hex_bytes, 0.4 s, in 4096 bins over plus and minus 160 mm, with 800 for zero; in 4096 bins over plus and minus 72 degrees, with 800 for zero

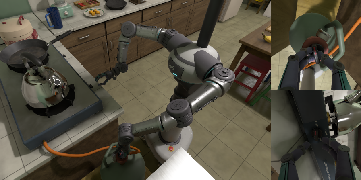R -208 671 698, -76 14 -63, -22 -98 5, 22, tips 0 -17 96, 8 16 97, -8 16 97. L -56 764 319, -15 99 -6, -73 -7 68, 3, tips 0 7 96, 8 -9 98, -8 -5 96. Camera 1527, 1 73 69, 100 -1 0

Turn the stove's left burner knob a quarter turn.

80280884D800800800CF98008437F28007C07F48007C07F4801801800800800800FFF80097C98E80069690A8006E58B4
